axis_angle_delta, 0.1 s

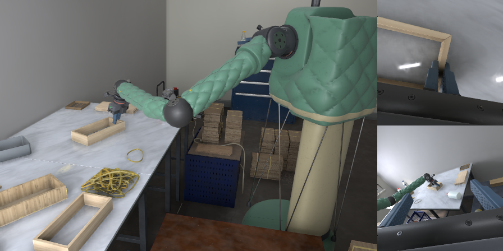R 612 -51 1178, 22 97 -7, 93 -23 -30, 110. L 590 815 787, 27 13 -95, 46 -89 1, 8. Camera -1002 1295 1426, 80 -47 -37, -50 -87 3

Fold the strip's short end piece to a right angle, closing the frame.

right position: 0.1 0.1 -0.4; rotation: -0.56 0.51 -0.65 0.8; gripper: 10.6
left position: 0.0 -0.1 0.0; rotation: -0.79 -0.61 -0.01 0.5; gripper: 3.0
